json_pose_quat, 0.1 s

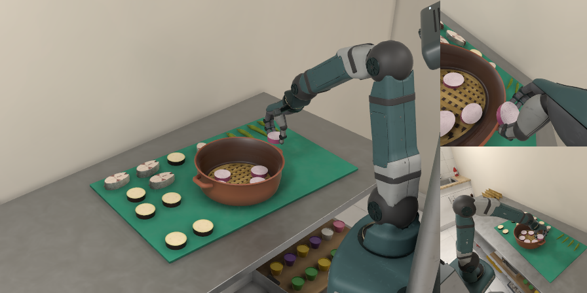R 487 -258 145, -1 0 -100, 84 -54 0, 44, tips 15 16 124, 21 76 125, 4 75 125. Base. Camera -178 1218 1080, 43 -74 -52, -86 -50 0
{"arm": {"position": [0.487, -0.258, 0.145], "rotation": [0.001, -0.876, -0.482, 0.004], "gripper": 0.044, "thumb": [0.015, 0.016, 0.124], "index": [0.021, 0.076, 0.125], "middle": [0.004, 0.075, 0.125]}, "base": [0.000, 0.000, 0.000]}

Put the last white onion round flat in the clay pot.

{"arm": {"position": [0.531, -0.220, 0.144], "rotation": [0.001, -0.852, -0.523, -0.001], "gripper": 0.029, "thumb": [0.015, 0.023, 0.123], "index": [0.021, 0.071, 0.125], "middle": [0.004, 0.072, 0.125]}}
